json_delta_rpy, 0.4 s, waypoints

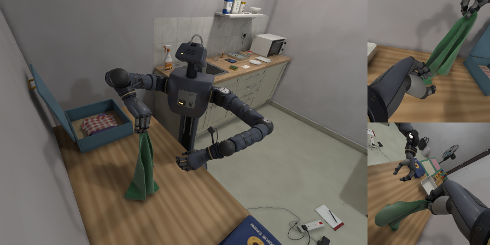R 618 -64 1206, 21 5 -98, 27 96 10, 0, tips 14 43 124, 22 52 126, 2 50 125, -13 47 121, -27 49 110. L 562 100 1039, -34 -72 -61, -91 43 0, 25, tips 15 -27 125, 21 -67 125, 4 -67 125, -13 -68 121, -28 -70 109. Base. Camera 1109 212 1690, -77 -17 -62, -28 96 9

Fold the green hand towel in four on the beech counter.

{"right": {"position": {"x": -28.9, "y": 11.2, "z": -10.3}, "rotation": {"roll": -0.5, "pitch": 3.2, "yaw": 1.9}, "thumb": {"thumb_x": 7.4, "thumb_y": 41.4, "thumb_z": -26.3}, "index": {"index_x": -3.6, "index_y": -26.9, "index_z": -14.3}, "middle": {"middle_x": 2.4, "middle_y": -11.3, "middle_z": -7.0}, "ring": {"ring_x": 0.0, "ring_y": 0.8, "ring_z": 0.0}, "little": {"little_x": 0.0, "little_y": 0.7, "little_z": 0.0}}, "left": {"position": {"x": -2.8, "y": -6.3, "z": -16.4}, "grip": 0.27, "thumb": {"thumb_x": 0.1, "thumb_y": 0.3, "thumb_z": 0.1}, "index": {"index_x": 0.0, "index_y": -0.1, "index_z": 0.0}, "middle": {"middle_x": 0.0, "middle_y": 0.1, "middle_z": 0.0}, "ring": {"ring_x": 0.0, "ring_y": 0.1, "ring_z": 0.0}, "little": {"little_x": 0.1, "little_y": -0.5, "little_z": 0.0}}}
